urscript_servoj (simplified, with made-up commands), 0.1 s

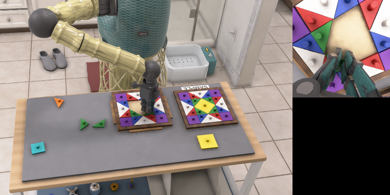R joints 113 31 59 121 98 64 37, 593 -38 887, 0 0 -100, -71 70 0, 12. Torso joints 615. Base. Camera 1800 -341 2124, -71 17 -68, 18 98 6
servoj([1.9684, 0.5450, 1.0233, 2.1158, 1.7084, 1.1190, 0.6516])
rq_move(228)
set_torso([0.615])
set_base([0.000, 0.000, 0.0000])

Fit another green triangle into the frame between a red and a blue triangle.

servoj([1.9674, 0.5435, 1.0237, 2.1142, 1.7088, 1.1187, 0.6515])
rq_move(205)
set_base([0.000, 0.000, 0.0001])
